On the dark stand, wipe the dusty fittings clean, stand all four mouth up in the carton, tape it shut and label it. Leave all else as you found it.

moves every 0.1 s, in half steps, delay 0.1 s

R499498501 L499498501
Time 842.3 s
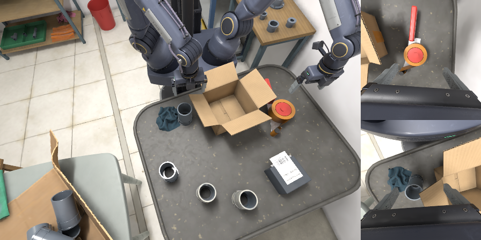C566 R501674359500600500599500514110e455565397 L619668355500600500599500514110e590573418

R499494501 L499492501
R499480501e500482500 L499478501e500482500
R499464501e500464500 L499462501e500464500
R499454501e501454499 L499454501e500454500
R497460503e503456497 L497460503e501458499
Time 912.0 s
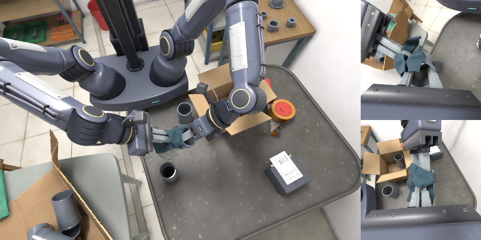C566 R487634294570570511519497402003e379570323 L494638294432571484558566548034e530566376

R503502497508492503500 L494494503417586483500
R503502497508490503500 L493494504416586484500
R503502497507492502500 L491494505419586484500
R503504497508492500500 L493492504419586484500
R503504500508492500500 L493492504419586484500
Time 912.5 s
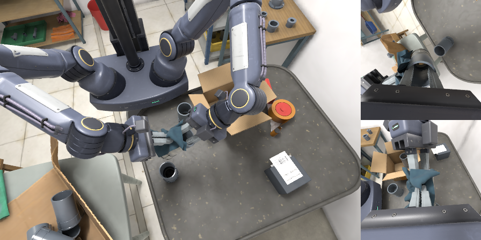C566 R487634293568571522526504404003e380573318 L494639294432572484568554450034e534568377

R504504499507492502500 L491492502419586484500
R504504499507492502500 L493492501417586486500
R503506497507492502500 L491492502419586487500e528520502
R503506495507492502500 L487492506417588486500e530522503
R505506493507494502500 L487492506416590484500
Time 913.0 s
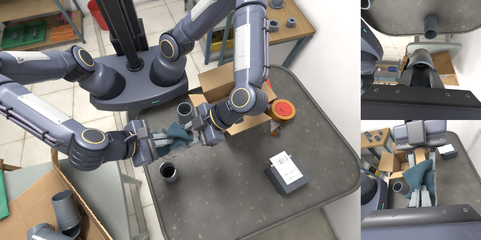C566 R487634292564569532534512407003e383577314 L495639294432572484512489401038e538571378

R504506496507494502500 L490492507419588484500
R504506496507492502500 L488492505417588486500
R504504496507492502500 L490492504417588486500
R503506497507494502500 L491492505424582487500
R495514497 L491492505451554493500
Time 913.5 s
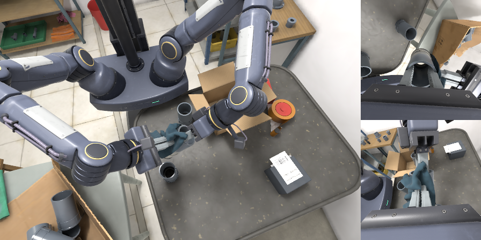C566 R487634291560568542541519411003e386581309 L495639294432572484444436448034e545576379

R482524495 L491492505477524499500
R473532494
R475530499 L493492501504498504500
R484520501497502500500 L494492500531468510500
R493510504494506500500 L494492500559438517500
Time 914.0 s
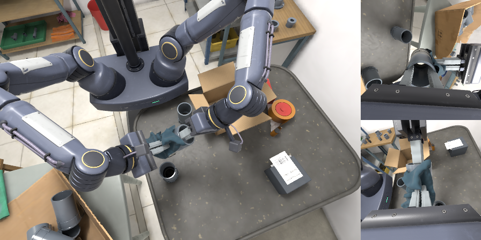C566 R483639290560567543541520411003e384583308 L494639295432572486436432464034e547578379

R497504508492508500500 L494490500573420521500
R498504510492506500500 L497492497575416521500
R500504508493506498500 L496492496578414521500
R500502508493508498500 L495492497578414521500
R501502510493508498500 L495492497578416521500
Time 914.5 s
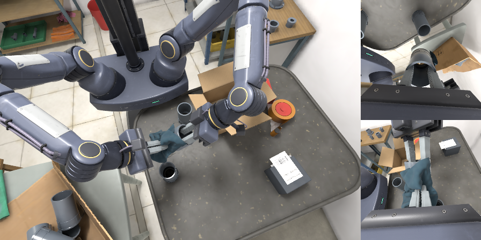C566 R482640290564569534535513407003e381580311 L494639295432572486493475403037e541573378

R501502513492508500500 L495492497578414521500
R501502513493506498500 L496492496575414521500
R501502510492506497500 L495492497578414521500
R501504513493506498500 L495492497578414521500
R502504511492508500500 L495492497575416521500
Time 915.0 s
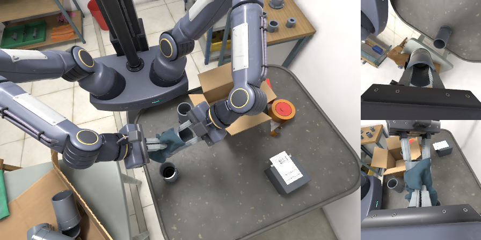C566 R481639291567570524528506404003e378576316 L494639295432572486559543432037e536569377

R502502511493508498500 L495492497577414520500
R502500514493506498500 L496492496577414520500
R502500511493506498500 L496496496578412521500
R499502511493506498500 L495494497575414521500
R501502513493506498500 L496494496578412521500
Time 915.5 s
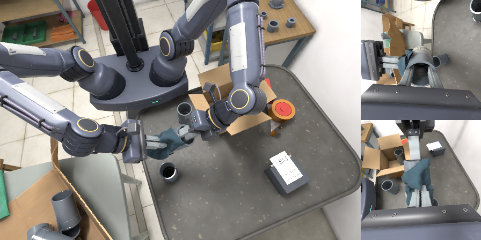C566 R481639291570571513520498402003e376573320 L494639295432572486567569526035e531567376

R502502511493508498500 L495492497578414521500
R502502511493508498500 L495492497578414521500
R502504514493506498500 L495492494578412521500
R502504511492506500500 L493492495577414523500
R502506511492506500500 L495490497577412523500
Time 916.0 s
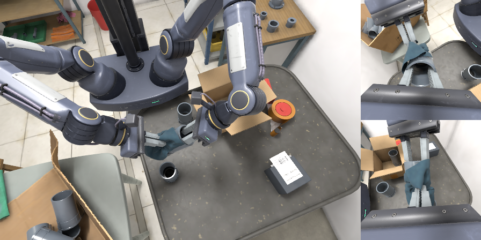C566 R481639292572570503513491401003e375569325 L494639295433573486510527596036e528565375

R502506511493508498500 L495490497577412523500
R502506514493506498500 L493490495577414523500
R502504511493508498500 L492492497577414523500
R504504513493506498500 L493490495577412523500
R502504509493506498500 L492490500577414523500
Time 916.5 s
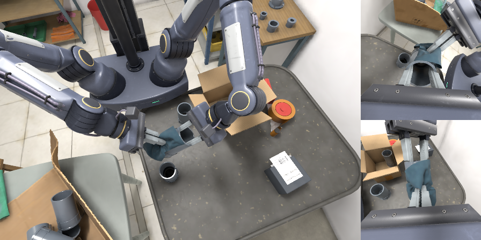C566 R481639293573568492504483401003e375567330 L494639295433573486442460570038e525564374

R502506511494506500500 L493492498573420521500
L493492498546450515500
R504504507497502500500 L494492500518478511500
L493492498501494507500
L493492501
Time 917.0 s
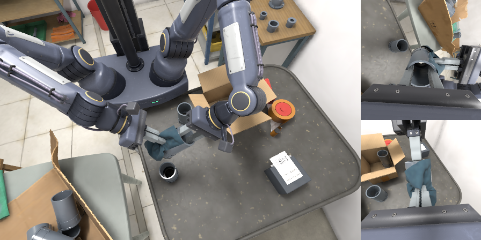C566 R481639294573567486500479402003e375565333 L494639294432572485426434516035e523563373

hold
hold
hold
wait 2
R496502504501494486500
R487500504502492469500
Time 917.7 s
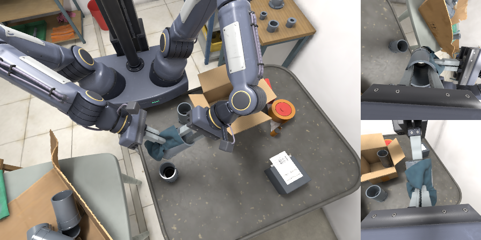C566 R481640294573567486500479402003e375565333 L494638294432572484426434515035e523563374

R477498502502492460500e407576433
R474502501501490456500e391612420
R472508498500490452500e380658408
R468514494500490449500e381698416
R466522492499490448500e396722438
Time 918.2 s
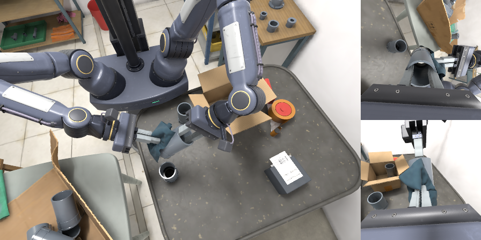C566 R476641294591541493502480402003e353587316 L493638294431571485428433516035e523563374

R466532492499490448500e418730466
R481528493501494462500
R499518496500498482500
R509510498503498497500 L504490504479522497500
R507504496505496503500 L503490503448554493500
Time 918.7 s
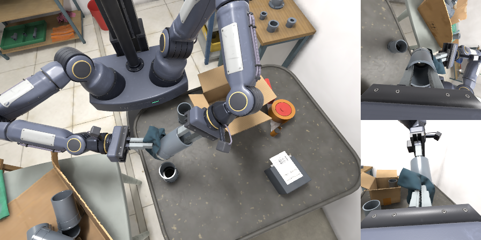C566 R471646293600505500501479402003e337632307 L493639294432572484426434516035e523563374

R502502493508494503500 L498492504428578489500
R499502490508494503500 L495494510423588489500
R498502486508494503500 L494498514423594486500
R498500483508496503500 L493500517423596483500e523512493
R498502480508496503500 L495500518425596482500
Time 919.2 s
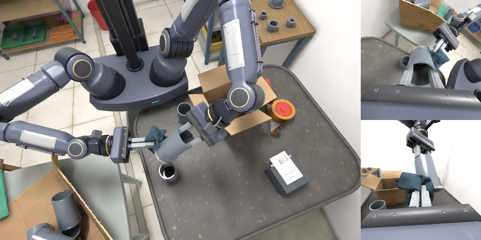C566 R472646294599507508509485401003e339627306 L494638292433571479447475581037e525563376

R498498477507496502500 L494502524429598481500
R496496471506498500500 L496508528430604476500
R493492471506500500500 L500516530433604474500
R494492476506498500500 L497516527431604471500
R494490473507498499500 L498518528430604466500
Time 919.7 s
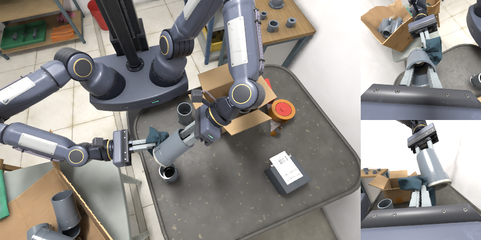C566 R473648294598509517518493402003e343621304 L494635291430567474512547587032e528565378

R495486480507496499500 L496518525430602464500
R498486483509496498500 L497520524430602464500
R501488489509494498500 L499516517427598466500
R500486492509492498500 L502516514425596468500
R497486494509490498500 L504516513424592466500
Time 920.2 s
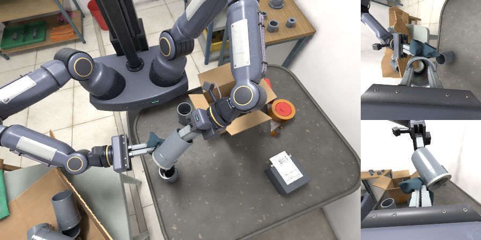C566 R473648290597510522522500402003e346618303 L493636293428566479566574507032e532567378

R493492495510490499500 L511516509420588464500
R492492494511490501500 L511512509421586466500
R492490491511490501500 L508510512420590464500
R494492487511488501500 L505510517420594464500
R495490488511488501500 L503512519422594467500e524520494
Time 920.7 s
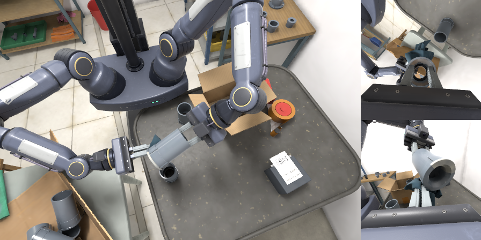C566 R473648290595509528528507404004e349616301 L493636292429567479553531421032e536569378

R494492487510488502500 L500514521424600466500
R496490487510488502500 L497512524424604466500
R499490496508484500500 L496512520424604466500
R503492500508482503500 L494508514422600467500
R507494510507480505500 L493504504421594472500
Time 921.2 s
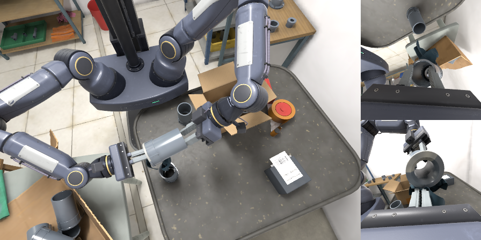C566 R472647286594506533532515406004e351617300 L494637294429568480486459410048e542573380

R504498502507488505500 L497502505419592476500
R500498500507494502500 L500500506439568482500e533532495
L500498503471530491500
hold
R497496503
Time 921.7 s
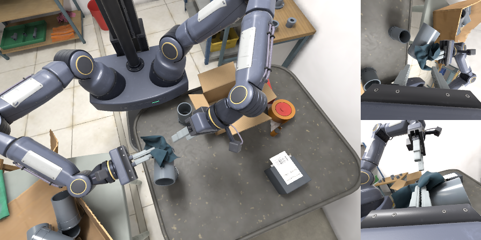C566 R474647287590507543541521411003e356616298 L494638294431570484436430469052e548580379

hold
hold
hold
hold
hold
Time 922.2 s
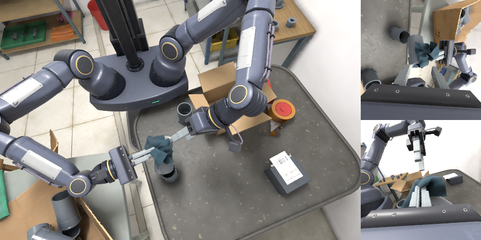C566 R473647287590506543541521411003e356616298 L494638294431571484436430469052e548579379

hold
hold
hold
hold
hold
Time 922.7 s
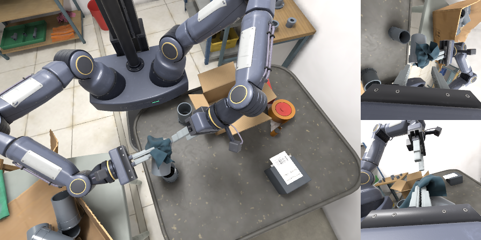C566 R473647287590507543541521411003e356616298 L494638294431571484436430469052e548579379

hold
hold
hold
hold
hold
L544506498519484497540
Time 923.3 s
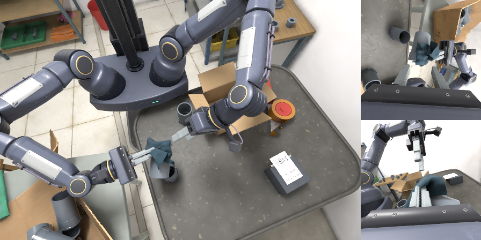C566 R473647287590507543541521411003e356616298 L494638294431571484436430469052e548579379

L588514493537466494540
L612520491544456490540
L614522489544452490540
L612520491542452490538
R501498501497498500500 L611518492542452490500
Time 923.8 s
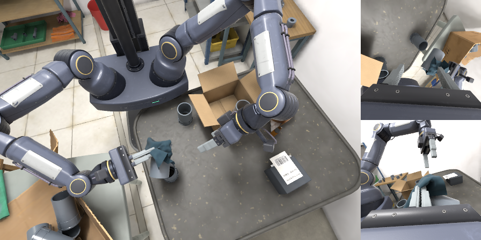C566 R473647287590507543541521411003e356616298 L517642292440579487449450430089e548580377

R508500500488494505500 L610518490540450488500
R517504498478492509500 L611520489539448487500
R523504498474490513500 L610520490536448486500
R524504497474488513500 L611520492533448486500
R523502496472488514500 L610518490531448486500
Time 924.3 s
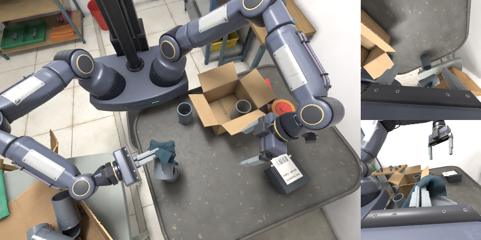C566 R477648287586519547545511412003e361612297 L546647289454588492485484402105e549584369

R520504495471488513500 L602516491528450486500
R520504495471488513500 L565510495518466490500
R520504495472488514500 L526504499
R520504495474490513500
R520504495472490511500
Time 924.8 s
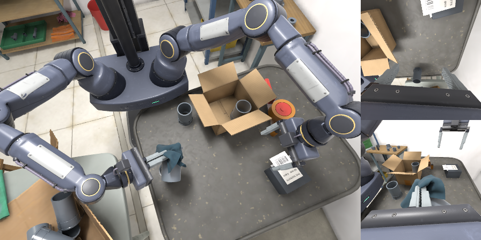C566 R483650285577541548554496416003e373603297 L564650287462593495513500401105e550590361

R522504494471488513500
R522502494471488513500
R520504493472488514500
R519504494472488514500
R519504494471488513500
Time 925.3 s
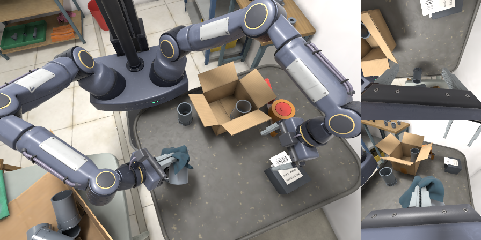C566 R489651283566561543564483425003e384597298 L563650287463593495513500401105e550590361

R520502493471488513500
R519502491471490513500e541488506
R519502491471490513500
R519502491471488513500
R520502493472488514500
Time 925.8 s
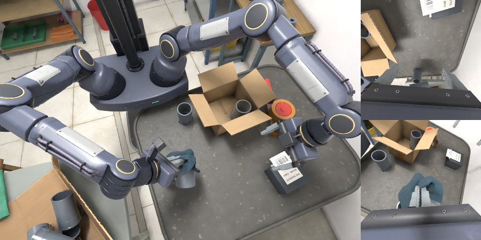C566 R494653280554578531574473438003e395592301 L563650287463593495513500401105e550590361

R520500493474488513500
R520500490471488513500
R519500488471490513500
R520500490471488513500
R519502491471488513500
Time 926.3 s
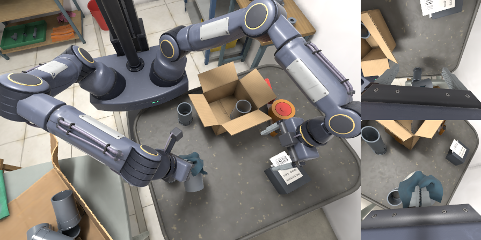C566 R500653278542590516583470453003e406588305 L563650287463593495513500401105e550590361

R518502490471488513500
R516502491471488513500
R516502491472490514500
R513506491474490513500
R513512494477490510500
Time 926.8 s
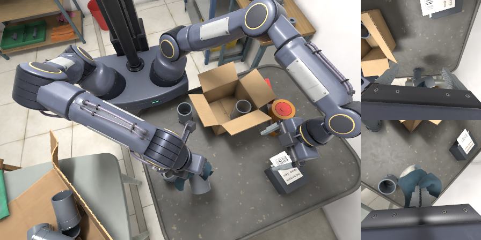C566 R506655275530595497591471470003e417586310 L563650287463593495513500401105e550590361

R512524495484494506500
R510534496
R507542499
R504544499
R500546500
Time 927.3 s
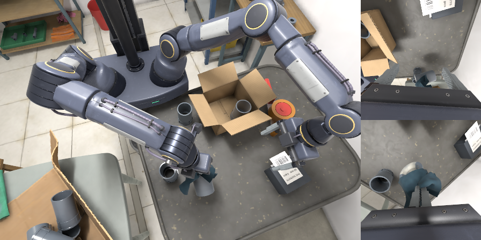C566 R509663273526596489593472475003e423588311 L563650287463593495513500401105e550590361

R500544500
R500546500
R500542500
R499526501
hold
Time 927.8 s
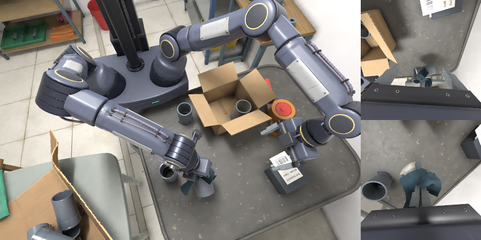C566 R509675273526596489593472475003e425592309 L563650287463593495513500401105e550590361

hold
R499496501500498500500
hold
hold
hold
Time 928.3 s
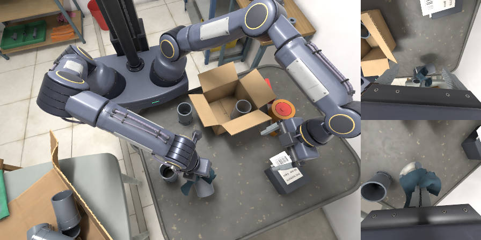C566 R509675273526596489593472476003e426593309 L563650287463593495513500401105e550590361

hold
hold
L496498501
hold
hold
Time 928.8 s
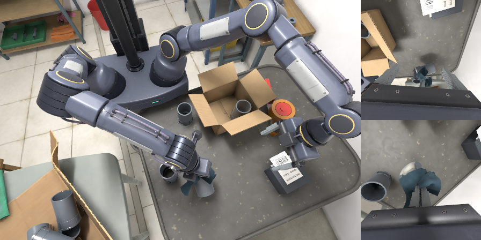C566 R509675273526596489593472476003e426593309 L563650287463593495513500401105e550590361

L497496503
R497498503
R500500503496490501500e499510493
R504502502491472502500
R508504500488458505500
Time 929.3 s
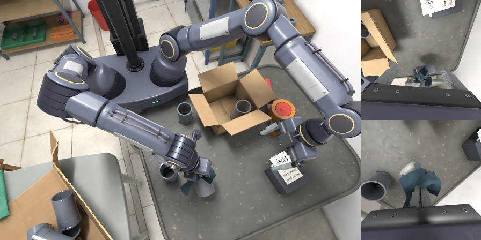C566 R510676273526596489594472481003e426593308 L563650287463593495513500401105e550590361

R508504500488452505500
R510504502486452505500
R507506502486452505500
R510506502486452505500
R510504502488452505500
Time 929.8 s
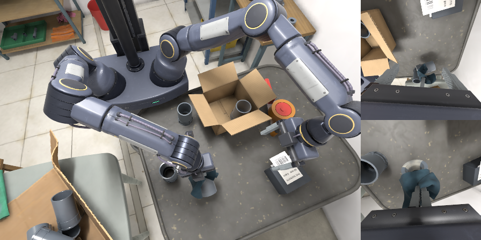C566 R512678273526596489594477524003e427597307 L563650287463593495513500401105e550590361

R510504502488452505500
R508506503487452506500
R507506502486452505500
R508504500486452505500
R508506500487454504500
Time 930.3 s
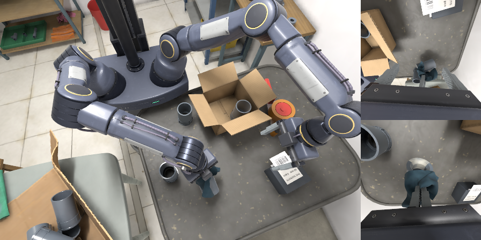C566 R515679273526596489576487563003e429601305 L563650287463593495513500401105e550590361

R507508502488456505500
R504512502490468504500
R503522503
R500530503
R499532501500498500500e503526489
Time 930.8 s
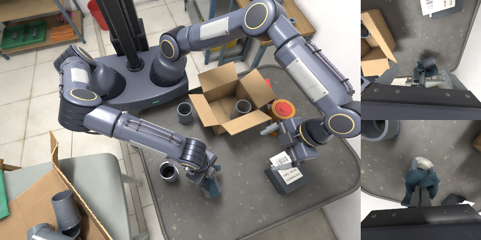C566 R517684273526596488557494582003e430605304 L563650287463593495513500401105e550590361

R499532501
R499530501
R497528503
R496526501
R494522500
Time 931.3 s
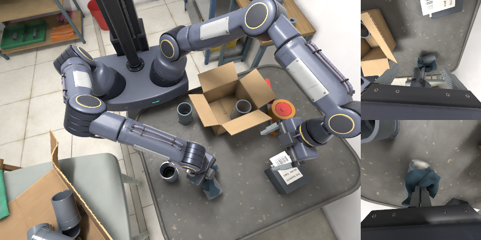C566 R517692273526596489556494582003e431610303 L563650287463593495513500401105e550590361

R493518501
R488514505
R481510506
R475506509
R474506507
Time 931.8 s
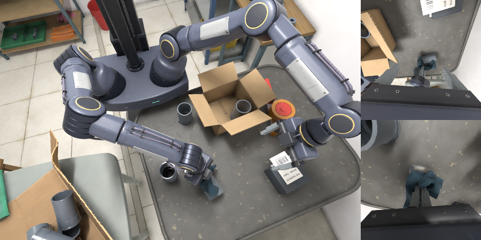C566 R515697274526596489556495583003e430611302 L563650287463593495513500401105e550590361

R480504507
hold
R496500504
hold
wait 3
R494496511
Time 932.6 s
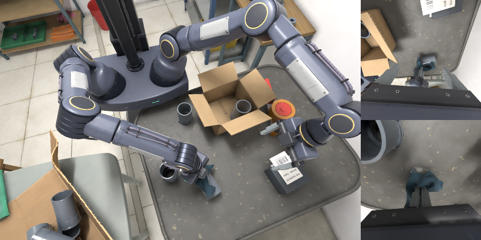C566 R512697275526596489556494582003e428609301 L563650287463593495513500401105e550590361

R486492520
R483490526
R482490524
R483488526
R482486527
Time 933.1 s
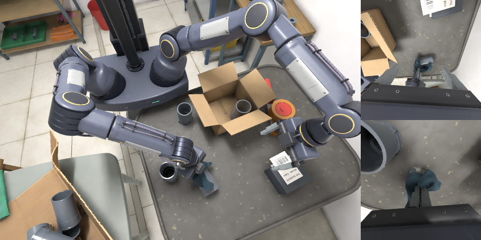C566 R509696279526596489556494582003e426604302 L563650287463593495513500401105e550590361

R482486527
R482486527
R481486530
R482486527
R489488518
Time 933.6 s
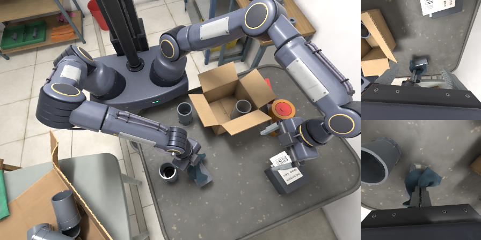C566 R505693286526596489556495582003e422598304 L563650287463593495513500401105e550590361

R495492507
R497498503
hold
hold
hold
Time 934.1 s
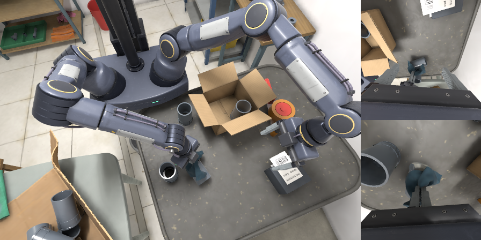C566 R504692288526596489556494582003e421596305 L563650287463593495513500401105e550590361

hold
hold
hold
hold
hold
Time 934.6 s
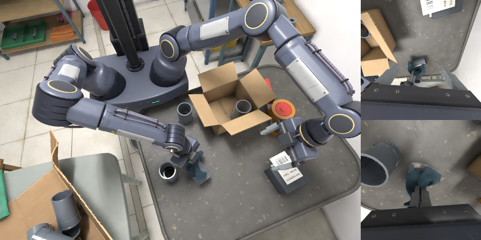C566 R504692288526596489556494582003e421596305 L563650287463593495513500401105e550590361

hold
R499500501493502493500 L473514497518476500500
R500502500486502488500 L448530490538452501500
R499504499482502483500e503478516 L431540486548440500500
R499504499482502483500 L436538488545440497500
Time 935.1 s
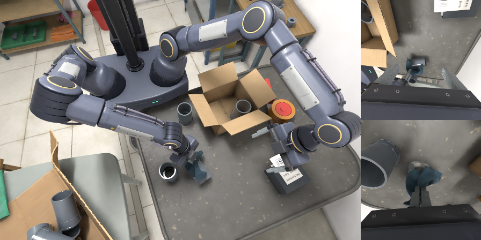C566 R504693288531594483557496582003e422594306 L557654286463593503533516407105e549590357

R499504501482504483500 L436538488546440494500
R499502501481504485500 L436536488546440491500
R499502499482502486500 L438536488544442490500
R499502499484502485500e545476556 L440534490543442488500
R497502500485502486500 L444532488540448485500
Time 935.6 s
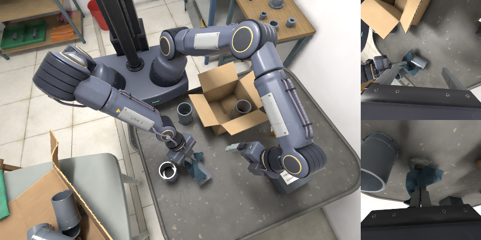C566 R504694287542585468559501581003e428586316 L541664282463591520575542449105e542593345

R496506504488502489500 L448528490538452485500
R497502503489502491500 L450528489535454485500
R500500500493502493500e486516472 L447530489538452482500
L440534490542448478500
L436536488545444473500
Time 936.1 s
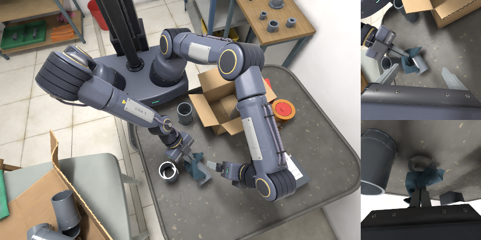C566 R504695287549578461560503580003e429586317 L528673279463586535592538501105e534598334

L438536488544446471500
L440538487544446468500
R497498500 L448546490538454471500
L459568494527468479500
L476576497513484488500
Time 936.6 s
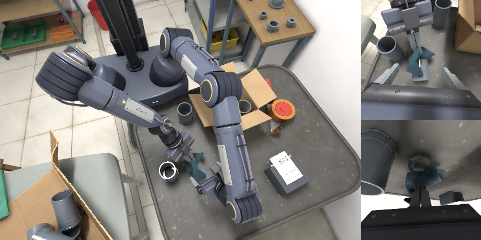C566 R504695287549578461560503580003e429586316 L513684276466579550586505551105e522610321

L490552501
hold
L499498501
hold
hold
L498514504500498500500
